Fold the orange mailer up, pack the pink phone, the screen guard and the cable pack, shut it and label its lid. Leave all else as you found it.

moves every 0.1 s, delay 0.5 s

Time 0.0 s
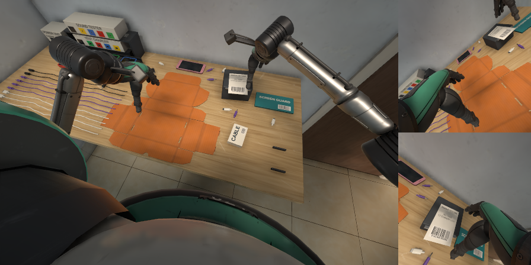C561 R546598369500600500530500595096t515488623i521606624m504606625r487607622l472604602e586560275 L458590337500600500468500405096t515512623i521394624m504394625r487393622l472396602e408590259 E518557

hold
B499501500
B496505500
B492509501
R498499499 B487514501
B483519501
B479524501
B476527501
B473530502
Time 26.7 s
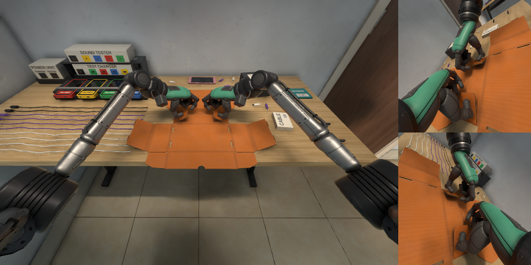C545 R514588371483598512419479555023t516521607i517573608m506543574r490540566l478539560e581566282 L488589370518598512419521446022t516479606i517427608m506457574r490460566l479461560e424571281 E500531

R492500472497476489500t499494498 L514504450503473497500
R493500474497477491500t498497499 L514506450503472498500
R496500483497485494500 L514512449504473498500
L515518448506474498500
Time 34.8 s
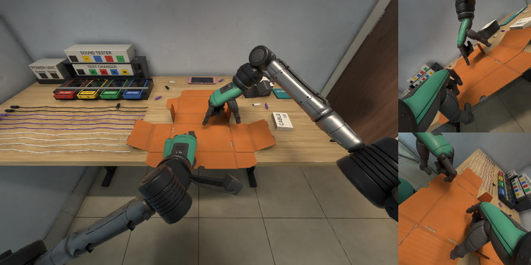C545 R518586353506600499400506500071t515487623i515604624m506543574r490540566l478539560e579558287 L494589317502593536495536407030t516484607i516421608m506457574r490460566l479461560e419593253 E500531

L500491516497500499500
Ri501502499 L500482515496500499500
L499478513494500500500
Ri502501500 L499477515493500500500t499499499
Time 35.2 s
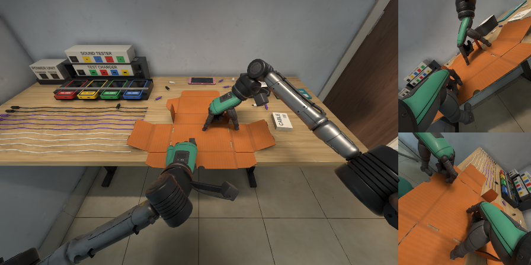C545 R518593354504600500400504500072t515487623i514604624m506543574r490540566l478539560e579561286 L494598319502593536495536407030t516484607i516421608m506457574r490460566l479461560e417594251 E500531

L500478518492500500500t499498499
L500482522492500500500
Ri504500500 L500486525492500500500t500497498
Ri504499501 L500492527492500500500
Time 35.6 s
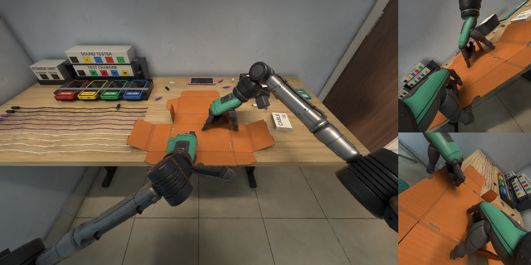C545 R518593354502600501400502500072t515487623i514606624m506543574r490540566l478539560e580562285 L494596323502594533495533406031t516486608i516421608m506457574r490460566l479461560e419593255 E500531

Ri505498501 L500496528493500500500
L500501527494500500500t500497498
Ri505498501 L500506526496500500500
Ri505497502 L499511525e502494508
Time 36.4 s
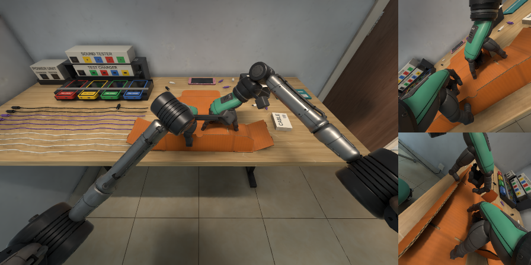C545 R518593354502600501400502501073t515488623i514608622m506543574r490540566l478539560e580563285 L494587340501599512494512401030t516485607i516421608m506457574r490460566l479461560e430587270 E500531

Rt501501499i507494503 Lt500499499
Ri507493503
Rt501502500
Rt501503501i507492503 L498505505
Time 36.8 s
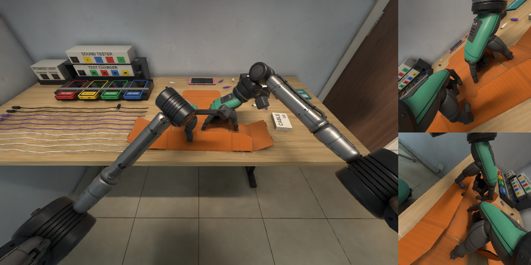C544 R518593354502600502400502502073t515488623i514608622m506543574r490540566l478539560e580563286 L494590346501599511494511401030t516484607i516421608m506457574r490460566l479461560e431585273 E500531

Rt500501501 L495493500502503500500
Ri507492503 L491478493504508500500
Rt499500501i506491504 L485472487505517499500
Rt499500500 L479475482505524499500
Rt498499499i505490503 L476483480505528499500t500501500
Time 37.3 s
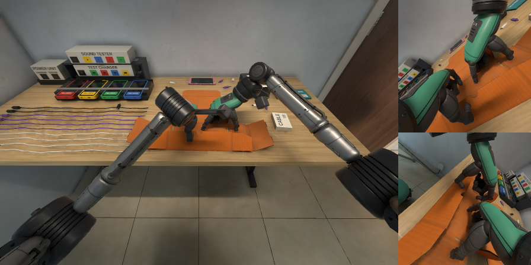C545 R518593354502600502400501502072t516489622i514608623m506543574r490540566l478539560e580563286 L494589346501599511494511401030t516484607i516421608m506457574r490460566l479461560e431585273 E500531

Rt498499499i505490503 L475488480504528498500
Ri505490503 L473493479503529498500t500502501
Ri505489503 L472496477503529498500
Rt501500501i505488504 L470500476503529497500
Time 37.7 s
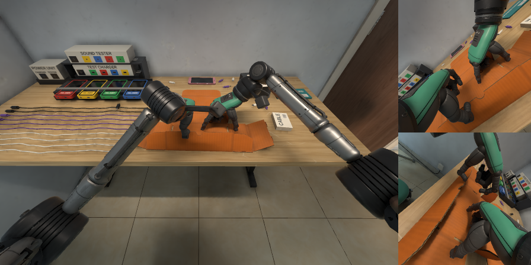C545 R517593354501600501400501502072t516489623i516608623m506543574r490540566l478539560e580562285 L492583343503599514486514402029t516483607i516421608m506457574r490460566l479461560e426584271 E500531

Ri505486504 L470502476502528497500
Ri505485504 L479501483501519498500
L491501493500509499500
hold
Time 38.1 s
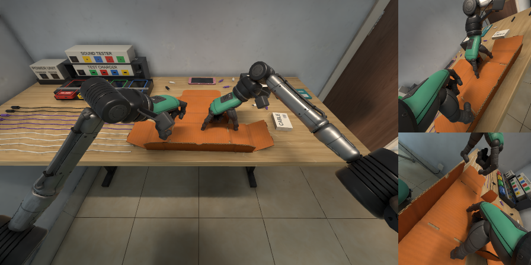C545 R517593354501600501400501502072t515488622i516607623m506543574r490540566l478539560e580562285 L481576334512598518446522418029t516483607i516421608m506457574r490460566l479461560e409584262 E500531

Ri504486504
hold
hold
hold
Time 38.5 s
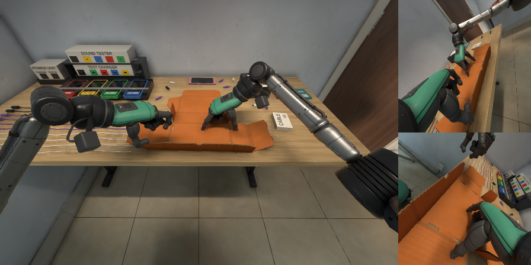C545 R517593354501600501400501502072t515488623i516606623m506543574r490540566l478539560e580562285 L472576325521596516423526442030t516484607i516421608m506457574r490460566l479461560e397581250 E500531

L501501502
hold
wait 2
Rt500499500
hold
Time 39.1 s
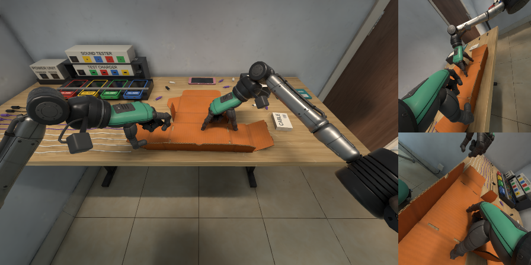C545 R517593354501600501400501502072t515488623i516606624m506543574r490540566l478539560e580562285 L471576324522596515421527445030t516485607i516421608m506457574r490460566l479461560e397581250 E500531

hold
hold
hold
Ri504486504
hold
hold
Rt500501500
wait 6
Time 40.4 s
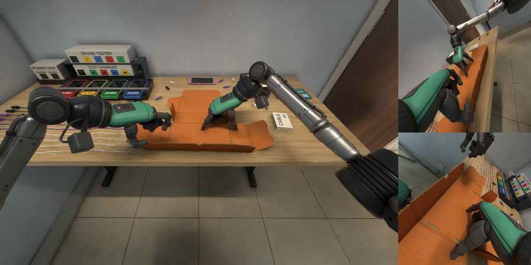C545 R517593354501600501400501502072t515487623i515606624m506543574r490540566l478539560e580562285 L471576324522596515421527445030t516485607i516421608m506457574r490460566l479461560e397581250 E500531

hold
Rt501500500
Ri504486504
Ri503486504
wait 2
Rt500498499
Rt500497499
Rt499497499
Rt499500501
Rt500502501
Ri504486504 L499505502
L498518504500501500500
L498528508500502500500
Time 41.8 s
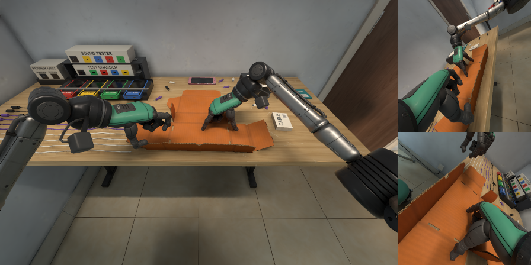C545 R517593354501600501400501501074t516486622i515605624m506543574r490540566l478539560e580562285 L471576324522596515421527445030t516485607i516421608m506457574r490460566l479461560e397581250 E500531

Rt500501501 L498528512500502500500
L499521517
L499511522
Rt500502501 L501503525500501501500
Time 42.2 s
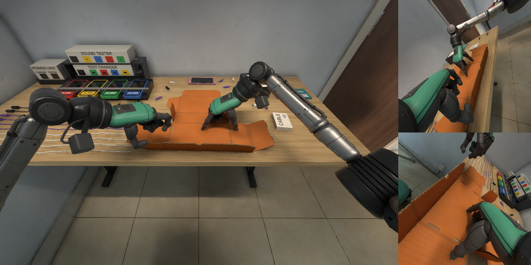C545 R517593354501600501400501501073t515487623i515606624m506543574r490540566l478539560e580562285 L470578325522596515421527445030t516485607i516421608m506457574r490460566l479461560e397581250 E500531

L504500526
L508500524500504500500
Rt500501500 L514501520500509500500
Ri505486504 L519501515500514500500t499499499
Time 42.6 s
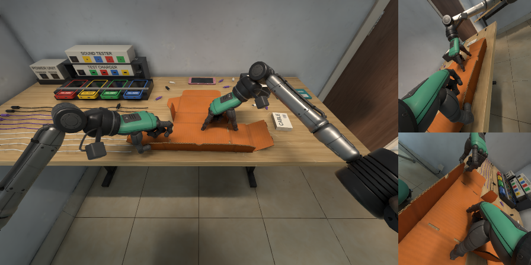C545 R517593354501600501400501501072t515487623i515605624m506543574r490540566l478539560e580562285 L470588330522596514419527447030t516485607i516421608m506457574r490460566l479461560e398583248 E500531

L523500508501517500500
L525500501501517500500
L524500494500516500500
Rt501500500 L522501489500516500500
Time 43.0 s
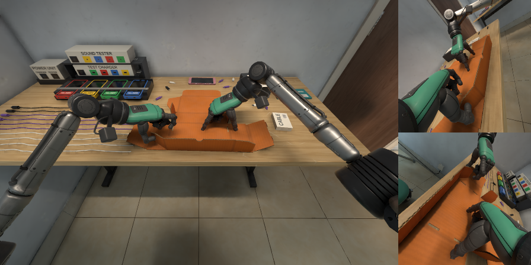C545 R517593354501600502400501501071t515488623i515605624m506543574r490540566l478539560e580562285 L472588339522597513417526451031t516485607i516421608m506457574r490460566l479461560e403582256 E500531

Rt500500499 L519501485500515500500
L518501483500515499500
L516501481499515500500t500501500
Rt500499501 L512501482499513500500
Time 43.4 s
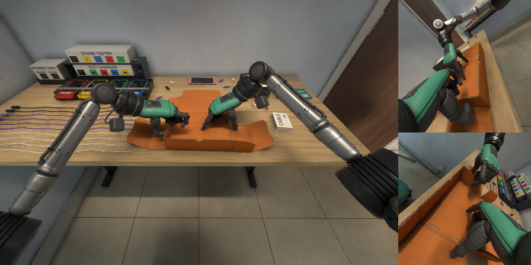C545 R517593354501600502400501501071t515488623i515605624m506543574r490540566l478539560e580562285 L482588341525597508408526472030t516484607i516421608m506457574r490460566l479461560e410581266 E500531

L506500489500508500500
hold
Lt501500500
hold
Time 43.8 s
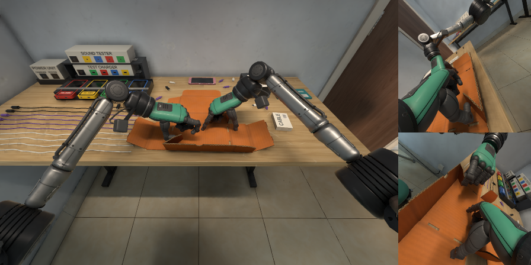C545 R517593354501600501400501501071t515489622i515605624m506543574r490540566l478539560e580562285 L489588335526597504404526490030t515484607i516421608m506457574r490460566l479461560e414580269 E500531

hold
hold
L499484503
L495468506
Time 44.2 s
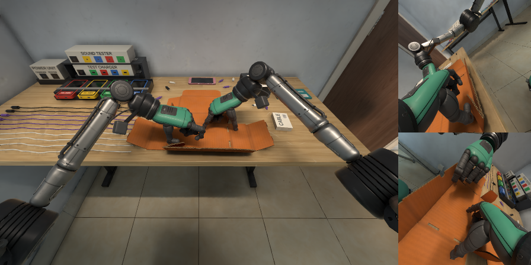C545 R517593354501600501400501501072t515488623i515605624m506543574r490540566l478539560e580562285 L492588330526597500403526503030t515484607i516421608m506457574r490460566l479461560e415581270 E500531

L480467513500497501500t501500500
L463478520499494502500
L449488525499492502500
L442496527500492502500t499500500
L440504525500493502500
L440511521500494502500
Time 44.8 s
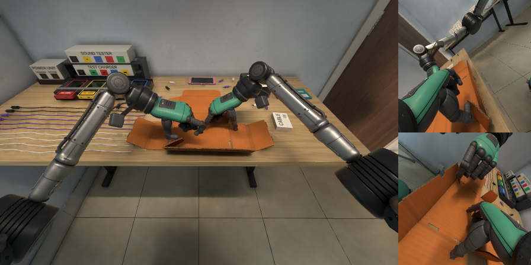C545 R517593354501600501400501501072t515488623i515605624m506543574r490540566l478539560e580562285 L491581331526597500404526502030t516484607i516421608m506457574r490460566l479461560e416578272 E500531

L443524514500496502500
Ri504486504 L449532508
L469525503
Rt500501499
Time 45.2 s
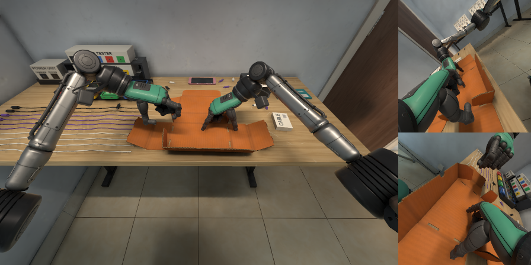C545 R517593354501600502400501501072t515488623i515605624m506543574r490540566l478539560e580562285 L472575340523597502403523493030t516484607i516421608m506457574r490460566l479461560e409572273 E500531

L500502501
L501500501
Rt500500501
hold
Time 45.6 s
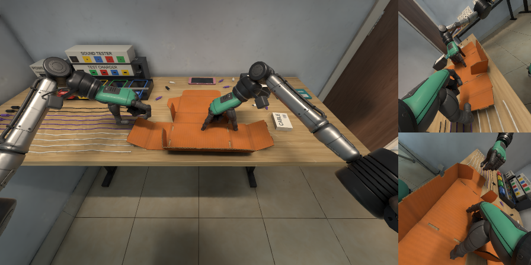C545 R517593354501600502400501501072t515488623i515605624m506543574r490540566l478539560e580562285 L451582346521598503403522487030t515484607i516421608m506457574r490460566l479461560e402571269 E500531

hold
Rt500499500 L501515501
Rt500499500 L503527502
L508529502
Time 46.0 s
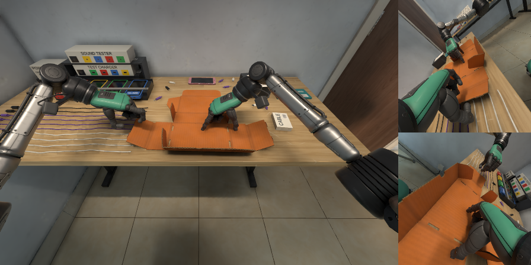C545 R517593354501600501400501501071t515489622i515605624m506543574r490540566l478539560e580562285 L445586347521598504403521487030t515484607i516421608m506457574r490460566l479461560e401571268 E500531

L514521501
L520510500
L524499500
L523486500
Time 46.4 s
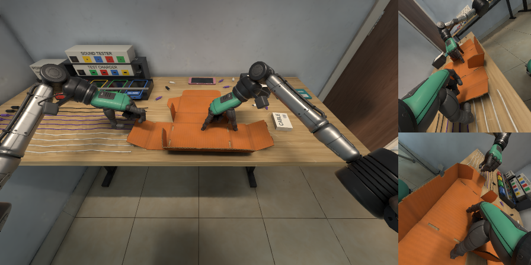C545 R517593354501600502400501501071t515488623i515605624m506543574r490540566l478539560e580562285 L445588347521598504403521487030t515484607i516421608m506457574r490460566l479461560e402572268 E500531

L520476500
L520472500
L521472501t501500500
L522475500
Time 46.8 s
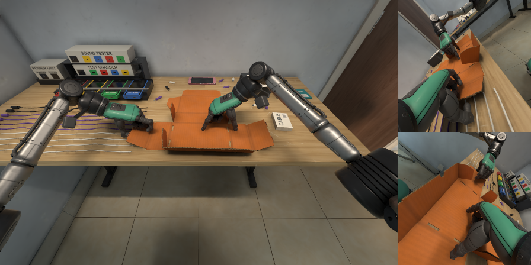C545 R517593354501600501400501501072t515488623i515605624m506543574r490540566l478539560e580562285 L451596346521598503403521487030t515484607i516421608m506457574r490460566l479461560e404575267 E500531

L525477500
L528480500499500500500
L529483500t500499500
L532489500t500498499r500500499
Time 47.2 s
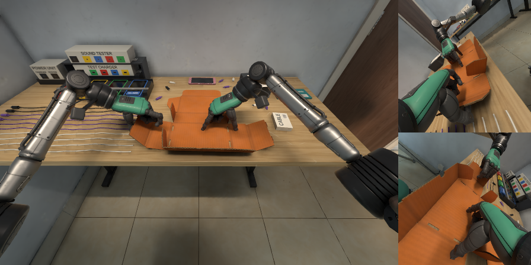C545 R517593354501600501400501501072t515488623i515605624m506543574r490540566l478539560e580562285 L458589346521598504403521487031t515485607i516421608m506457574r490460566l479461560e406574270 E500531

L534495500
L535502500t501497499
L536507500r500501499
L535512500r500502499
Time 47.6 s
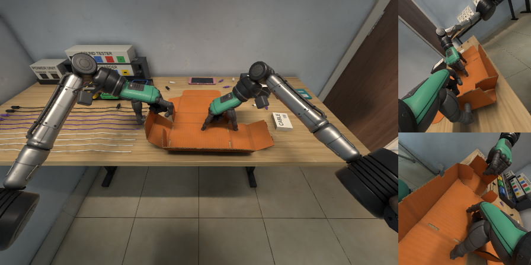C545 R517593354501600501400501501072t515488623i515605624m506543574r490540566l478539560e580562285 L469578346521598503403521487032t516486607i516421608m506457574r490460567l479461560e410572274 E500531

L532513500t501497499
L521510500r500502498
L511507501t501494498
hold
